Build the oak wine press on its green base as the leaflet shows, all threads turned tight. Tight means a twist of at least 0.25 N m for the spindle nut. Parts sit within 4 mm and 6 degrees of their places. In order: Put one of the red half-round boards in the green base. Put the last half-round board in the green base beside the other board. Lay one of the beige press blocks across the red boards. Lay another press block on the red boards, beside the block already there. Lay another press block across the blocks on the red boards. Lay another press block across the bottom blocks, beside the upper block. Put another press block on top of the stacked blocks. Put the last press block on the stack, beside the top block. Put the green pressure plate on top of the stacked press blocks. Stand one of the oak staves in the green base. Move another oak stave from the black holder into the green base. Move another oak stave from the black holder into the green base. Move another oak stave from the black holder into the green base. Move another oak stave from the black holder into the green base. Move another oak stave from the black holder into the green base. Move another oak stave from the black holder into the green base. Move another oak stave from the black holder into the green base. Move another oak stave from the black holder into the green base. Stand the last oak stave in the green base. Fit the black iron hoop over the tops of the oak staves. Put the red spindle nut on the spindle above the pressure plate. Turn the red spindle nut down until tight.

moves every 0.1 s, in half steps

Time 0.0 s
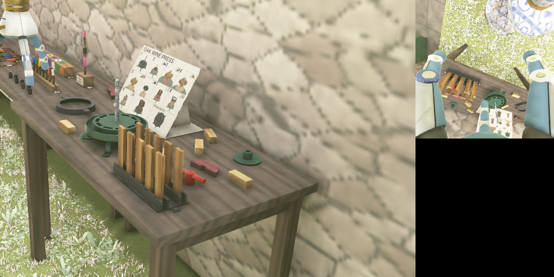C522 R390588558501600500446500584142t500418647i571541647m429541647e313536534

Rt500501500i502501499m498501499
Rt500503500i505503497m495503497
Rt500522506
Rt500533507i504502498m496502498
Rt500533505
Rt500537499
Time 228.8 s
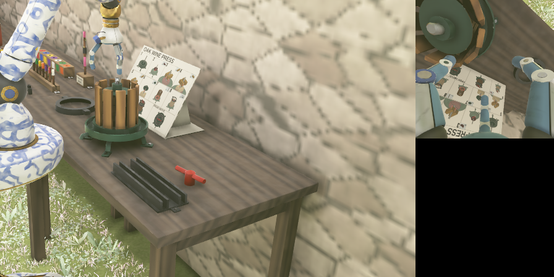C522 R417624715500600500440500580118t500431647i557533647m443533647e391545637

R430534589501524502500t500484499i516509499m484509499
R429540587502524499500t500490500i511507499m489507499
R428544586502524499500t500494500
R430548583500522500500t500498500i502501500
R432554582500522500500m499500500
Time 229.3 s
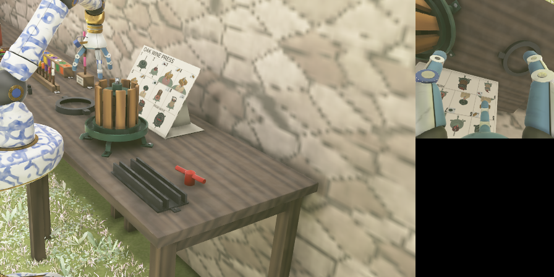C522 R397636739500600499459501591142t500418647i571541646m429541646e391555657

R431558581503522501500
R432560578503520501500
R436564577502520499500
R439572574502518499500
R442576569502516499500
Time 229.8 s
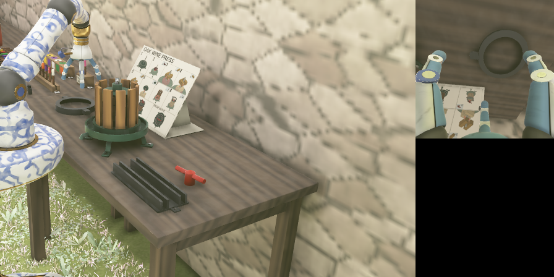C522 R379654760500600499477501597142t500418647i571541646m429541646e384571679

R450582560502514499500
R461582550502508499500
R478566530503504501500
R492544513
R501520504
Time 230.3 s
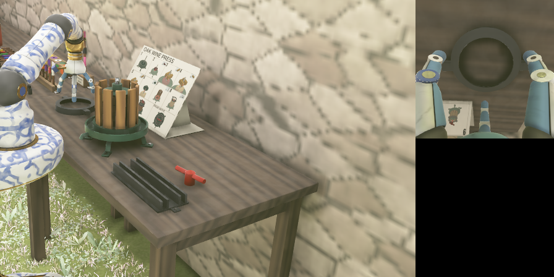C522 R371672769500600500483500599142t500418647i571541646m429541646e377588690

R503506501502500499500
R502500499
hold
hold
Rt500496498i504502498m496502498
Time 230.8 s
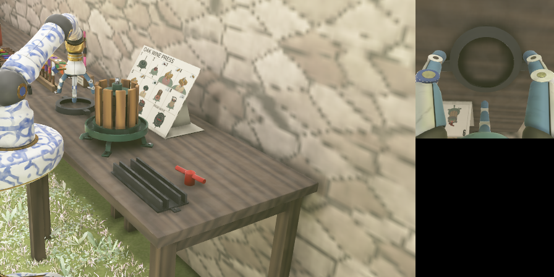C522 R371672769500600500483500599142t500418647i571541646m429541646e377588690

Rt500486492i512507493m488507493
Rt500478485i520512486m481511486
Rt500479483i520512484m480512484
Rt500486488i514508488
Rt500494494
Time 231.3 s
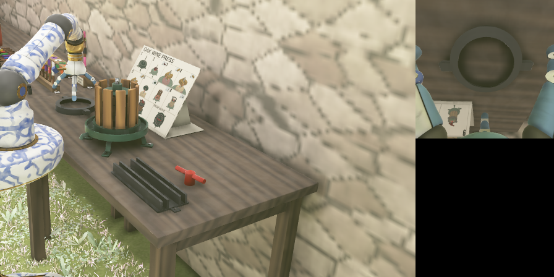C522 R371672769500600500483500599142t500392628i594554630m406554630e377588690

hold
hold
R498508501t500502501i498499501m502499501
R498520501t500507506i493496505m507496505
R498536501t500512510i489493508m511493508e508520506
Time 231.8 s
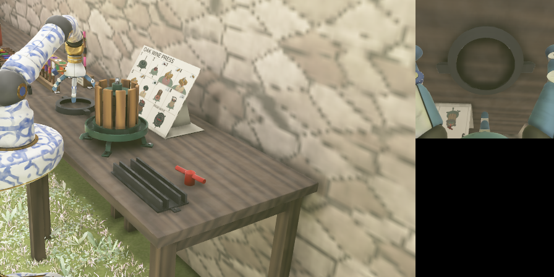C522 R371675769500600500483500599142t500396631i590552632m410552633e377589691

R496548501500498500500t500512510i489494508m511494508
R496552501t500512509i490494508m510494508
R498546501t500511508i490494508m510494508
R500532500t500511507i490494507m510494507
R499516498t500502501i497498502m502499501
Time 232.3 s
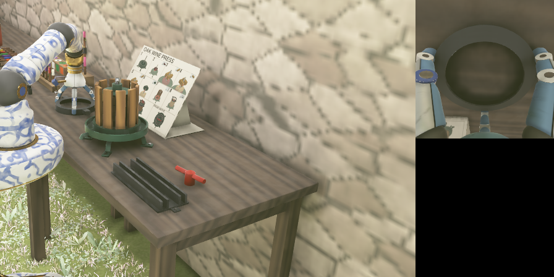C522 R371685769500600501482500598142t500408641i580546641m419547641e378595693

Rt500512504i481490508m520488508
R500510500t500527507i461478510m541476511
Rt500539509i446469508m557467509
Rt500539509i447471507m555468508
Ri448473507m554468508
hold
Rm553467508
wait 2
R502506499
R502496499
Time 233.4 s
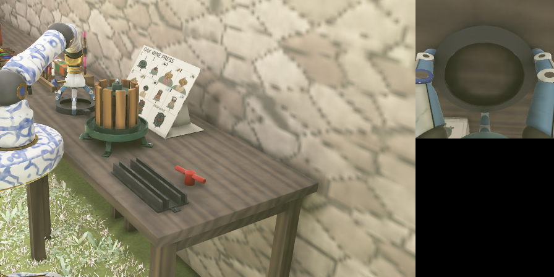C522 R370686769500600500482500598142t500410641i577543642m422546641e378595693

R502484499
R502460499i449474507m553466508
R499440498
R499448498
R500464500
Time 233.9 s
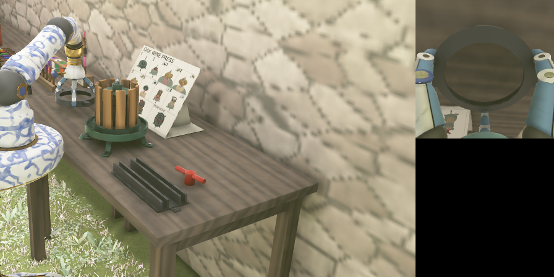C522 R371676769500600500482500598142t500410641i576544642m421545641e378590691

R500480500
hold
hold
Rm554465508
R500494500
R501480497
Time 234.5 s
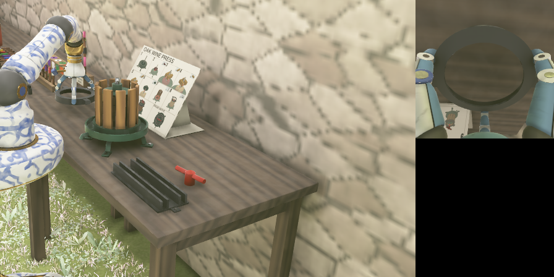C522 R371674769500600500482500598142t500410641i576544642m421545641e378589691

R506462492
R517438476
R531418459
R543410442500502500500
R550412432t499539508i450475507m554464507
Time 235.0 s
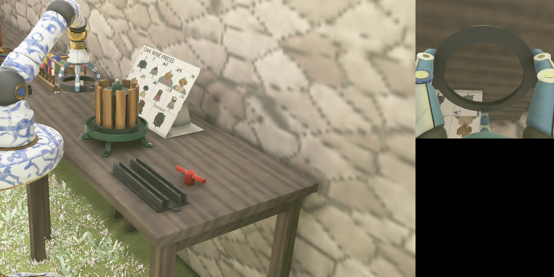C522 R378655759500600501483499599142t500410641i576544642m421545641e382574682

R554418426
R558422423
R559424421498502501500
R560426418
R562432417498502501500
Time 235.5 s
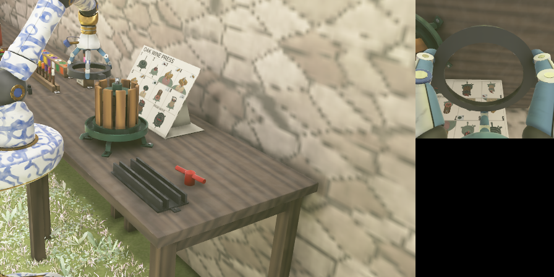C522 R394635738500600501484499599142t500410641i576544642m421545641e387555660

R563436415t499539509i452474507
R565440412497502499500
R566446410
R567456407500504500500
R568464403
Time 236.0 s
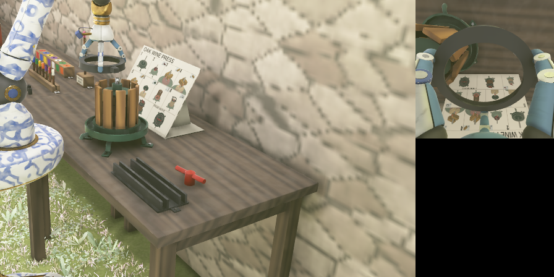C522 R412622713500600502486498599142t500410641i576543642m421545641e384543639

R567476401498502501500t499540509i452475507m554464507
R565492402498502501500t499540509
R562510405t499540509
R554524414498502501500t499540508i453475507
R536528442t499540508m555464507
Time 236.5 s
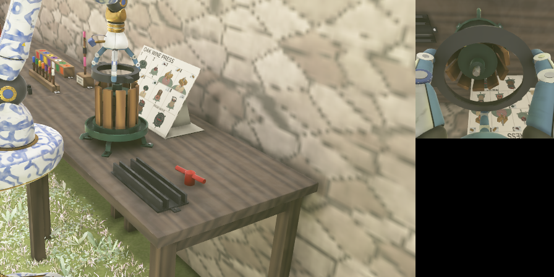C522 R428624688499600502488498599142t500410641i576543642m421545641e379539627

R519526469t499540509
R507514487t499540509
Rt499540509i454476507
Rt499540508
Rt498540509
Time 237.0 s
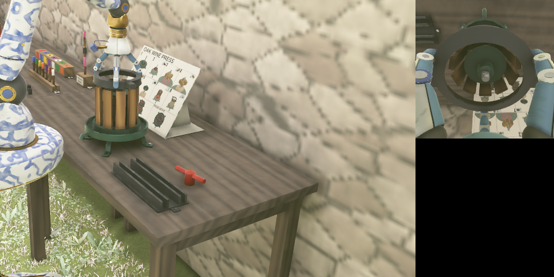C522 R429627686499600501488499599142t500410641i576543642m421545641e380539626

R500498500t498540509
R501506502t498540509
R499512504499502498500t498540509i455476508m555463507
R499514504t498540509
R499512503t498540509
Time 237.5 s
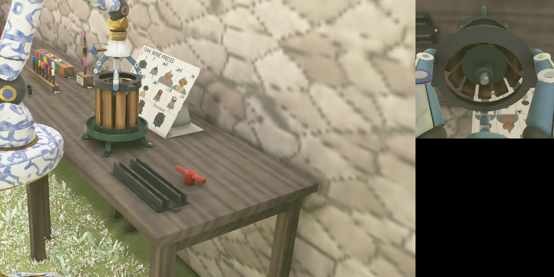C522 R429630687500600500489500599142t500410641i576543642m421544641e381539627

R500510500t498540509
R499510498t498541509i456477508
Rt498541509
Rt498541509
Rt498541509
R500498500t498541509
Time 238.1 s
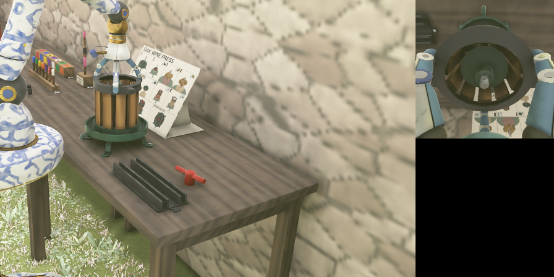C522 R429632687500600501489500599142t500410641i576543642m421545641e381539627

Rt498541509i457477508m556463507
R500504500t498541509
R500512500t498541509
R500514500t498541509
R500512500t498541509
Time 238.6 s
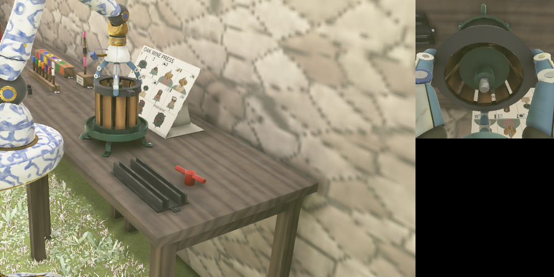C522 R429634687500600501489499599142t500410641i576543642m421545641e382540628

R499508498t498541509i458477508
Rt498541509
Rt498541509i458478508
R500502500503500501500t498541509
Rt498541509
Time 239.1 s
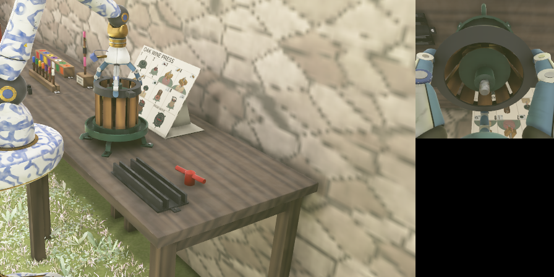C522 R429635687500600501489499599142t500410641i576543642m421545641e383540628

Rt498539509i461479508m554465507
R498506501t499518507i482490507m525483510
R498508501t500499500i500500501m500500501
R500506500t500499500i500501500m499500500
R500502500t500500499i500501499m499500499
R500496500t500500499i500500499m500500499
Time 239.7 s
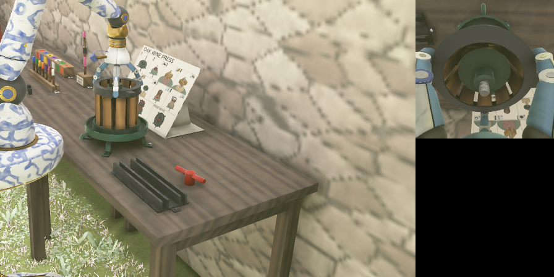C522 R429635687500600501489499599142t500406640i579545641m418546639e383540628

R500488500t500499498i501501498m499501498
R500472500t500490492i509506493m493505494
R500452500t500489491i513508491m490507492
R517444480500504500500t500492495i509506494m493505495
R545450450498512501500t500498499i503502498m498501499
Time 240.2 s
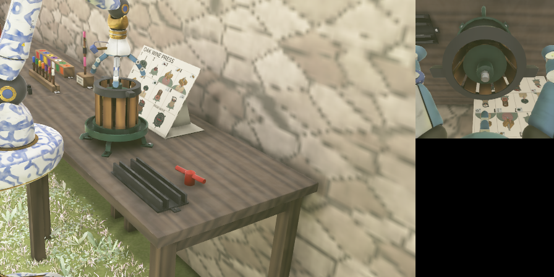C522 R430626685500600501490499599142t500396631i590552633m410552632e379539626

R569464428498520501500
R579484418500526500500
R582498415500530500500
R584508415498530501500e538510482
R584518415498530501500
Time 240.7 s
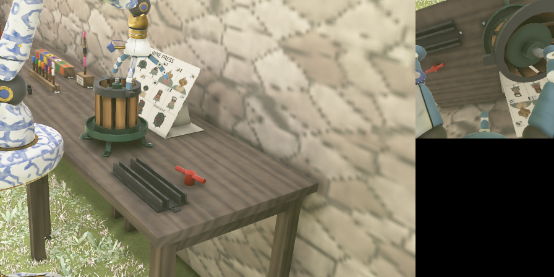C522 R451622663499600501514499599142t500397632i590552633m410552633e385540622

R582526415499530498500
R581534418499530498500
R580540420497530499500
R578548423497530499500
R575552426499530498500
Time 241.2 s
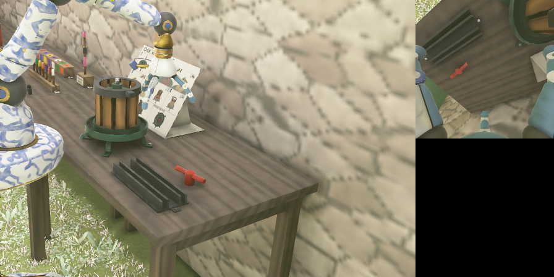C522 R474632641499600500542500591142t500397632i590552633m410552633e400546618

R573558427499528498500
R572566429499526498500
R569574432499524498500
R564580438499522498500
R556586445499518498500
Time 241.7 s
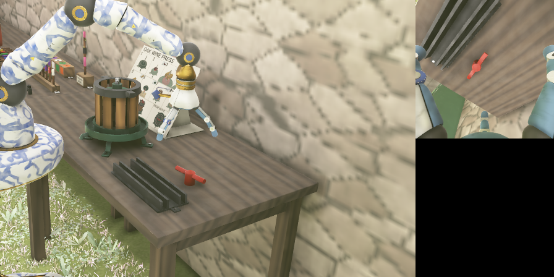C522 R493651621499600501562500578142t500397632i590552633m410552633e418559612

R547592456499512498500
R530580469499508498500
R515556487
R506530498
R503512501
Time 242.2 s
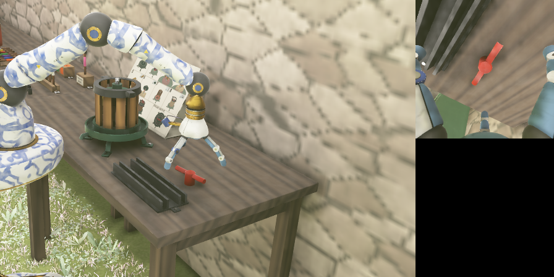C522 R500668614499600500567500574142t500397632i590552633m410552633e428570610

hold
R498500501
hold
Rt500499500i499500501m501500501
Rt500508508i489494510m512494510
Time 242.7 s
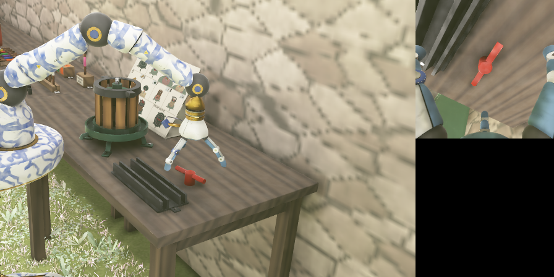C522 R500669614500600500567500574142t500396632i590552633m410552633e427570610

Rt500524515i480488512m520489512
Rt500517511i480488512m521488512
Rt500517508i479488509m521487509
Rt500511505i481489506m519489506
Ri484491503m515491503
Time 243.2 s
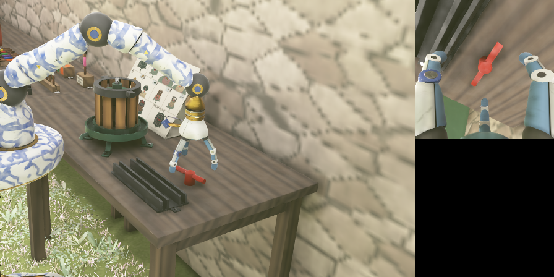C522 R500669614500600500567500574132t500421647i562536649m438535649e427570610

Rt500507502i489494501m511494501
Rt500506501i491495500m509495500
Rt500507501i492495499m508496499
Rt500508500i493496498m507496498
Rt500509500i493496498m506496498
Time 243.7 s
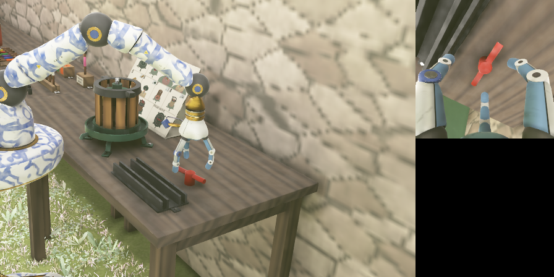C522 R500669614500600500567500574100t500433650i546526649m454527649e427570610

Rt500510499i495497498m505497498
Rt500508499i500500499m500500499
Rt500512497i498499499m502499499
Rt500511498
hold
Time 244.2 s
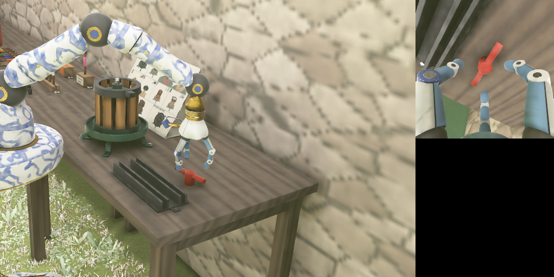C522 R500669614500600500567500574081t500450647i541524647m458524647e427570610

Rt500503499
hold
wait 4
R500506500t500503500i497498500m503498500
R500514500t500509500i492496500m508496500
R499530503500502500500t500512500i490494500m510494500
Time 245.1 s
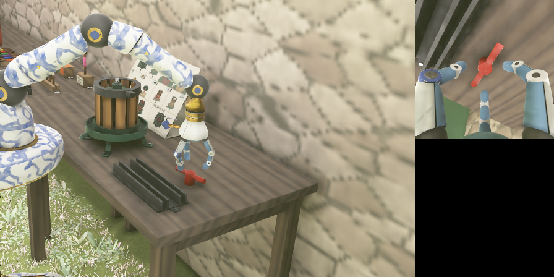C522 R500670614500600500567500574072t500457646i538522646m462522647e428571610

R499542503t500512500i490494500m510494500
R498542501499502498500t500512500i490494500m510494500
R500536500t500512500i490494500m510494500
R500522500t500512500i490494500m510494500
R500512500t500505500i499499500m511494500
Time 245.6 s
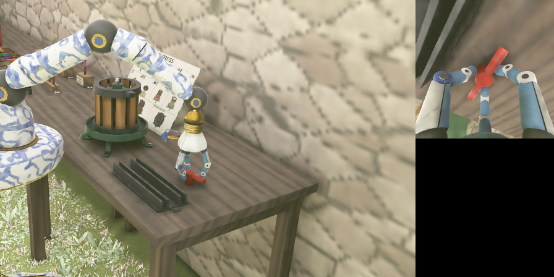C522 R500680614500600500568500573037t500476647i523514647m476514647e431575610

Rt500499500i503501500m505497500
Rt500499499m505496499
Rt500515494i483490492m515490491
Rt500526488i469482483m527483482
Rt500524489i474484486m524485484
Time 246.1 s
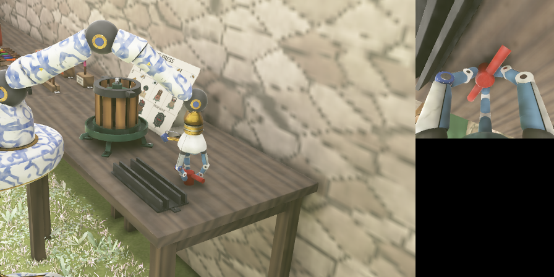C522 R500681614500600500568500573028t500478646i520513645m484511646e431575610

Rt500525486i473483483m526482481
Rt500525487i473482483
Rt500526486i473481482m527481480
R500488500i472480482
R500474500i472480481m528480479
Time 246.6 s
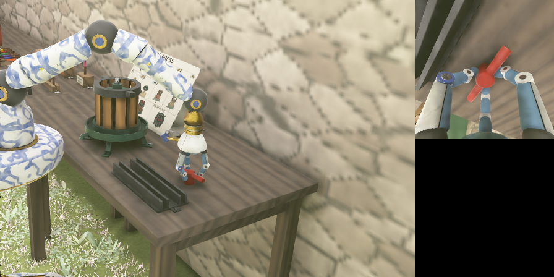C522 R500680614500600500568500573027t500479646i519513645m484511646e431575610

R500456500t500527485i471479480m529480478
R499442498t500528484i471479479m529480477
R500448500t500531481i467477475m532478473
R500466500t500533479i465476471m535476469
R500482500
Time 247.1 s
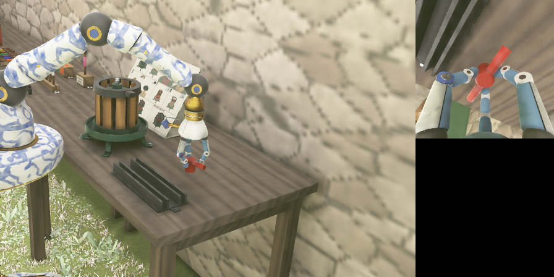C522 R500669614501600500568499573027t500479646i519512645m484511646e427570610

Ri465475471m534476470
hold
hold
R495482504
R488460510
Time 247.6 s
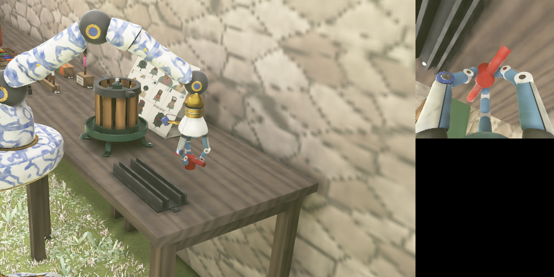C522 R499666615501600500568500573027t500478646i520512645m484511646e426569610

R473434527500498500500
R454420546501494502500
R437416560499490503500
R429418568499490503500
R426422572501488502500
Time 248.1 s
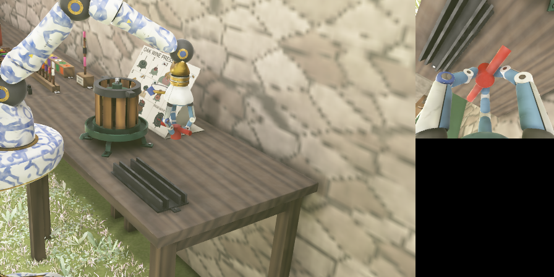C522 R485645629500600500563500578027t500478646i520512645m484511646e412554616

R423426575501488502500i466474471m533476470
R421430575499488504500
R420434578499486504500
R420438580501486504500
R419440582501486504500m532476471
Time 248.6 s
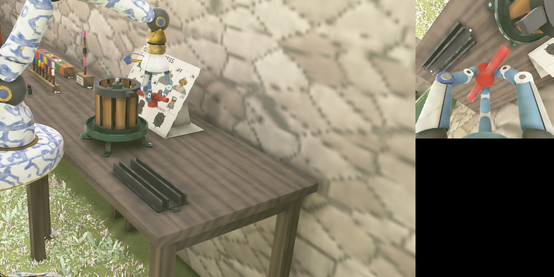C522 R463627650499600500553501585027t500478646i520511645m484510645e393543621

R419446582499486504500
R418450585499486504500
R416456587501486504500
R417462589501486504500
R419472589501486502500
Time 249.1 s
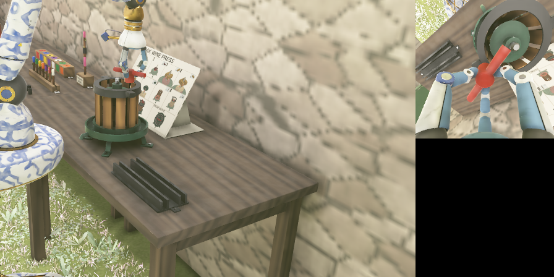C522 R441616674496600499542502591027t500478646i520511645m484510645e381539624

R426482584501486502500
R444496562i467474472m532475472
R466506538
R486506517
R495500506501498502500
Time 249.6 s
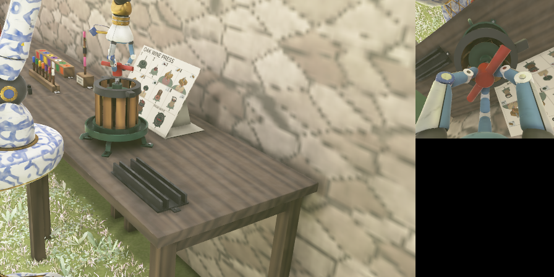C522 R430616686496600499537502593027t500478646i520511645m484510645e379539627

hold
hold
R502504499502504499500m531475472
R503510501502506499500
R501512502500504500500
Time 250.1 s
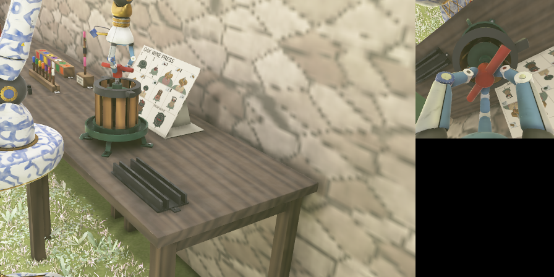C522 R430618686495600500539502592027t500478646i520511645m484510645e379539627

R500510500
R499508498m530475473
R499508498
hold
hold
